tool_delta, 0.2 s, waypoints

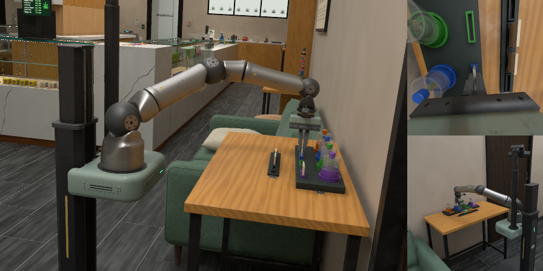R 394 428 1568, -2 100 -8, -98 0 19, 5. Base. Camera 488, 1 25 97, 100 -6 0

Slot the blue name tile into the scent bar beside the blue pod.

R500500500500500500517 B500500500
